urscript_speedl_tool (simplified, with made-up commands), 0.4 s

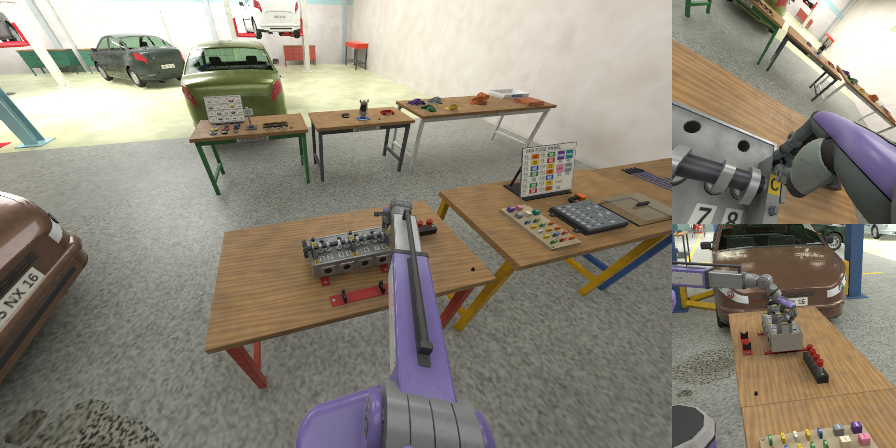R 236 718 794, 0 100 1, 4 -1 100, 3, tips 12 39 120, 23 55 121, 6 60 123, -8 28 68, -16 30 59. Base. Camera 905, 0 67 75, 100 0 0

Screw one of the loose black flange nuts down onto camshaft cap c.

speedl(in_tool([0.002, 0.000, 0.002, 0.00, 0.00, 0.66]), a=5)
rq_move(255)
set_thumb([0.007, 0.015, -0.008])
set_index([-0.002, -0.006, -0.003])
set_middle([0.000, -0.008, -0.004])
set_ring([-0.001, 0.001, -0.005])
set_little([-0.002, 0.003, -0.007])
set_base([0.000, 0.000, 0.000])
